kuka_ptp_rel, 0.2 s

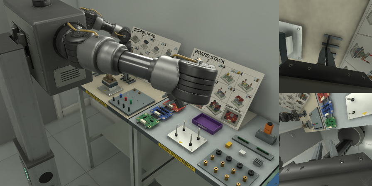R joints 95 74 -118 117 -38 24 -45, 397 -307 1107, 0 71 -71, 0 -71 -71, 22. L joints 69 24 -100 60 -64 -7 41, 576 273 891, 0 0 -100, 100 9 0, 5. Torso joints 928. Base. Camera -270 -1026 1774, 49 68 -54, 80 -60 -1

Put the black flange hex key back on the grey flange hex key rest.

L: PTP_REL {A1 -0.39, A2 -0.43, A3 -0.27, A4 -0.82, A5 0.53, A6 0.14, A7 -0.79}
L: GRIP(0.0)
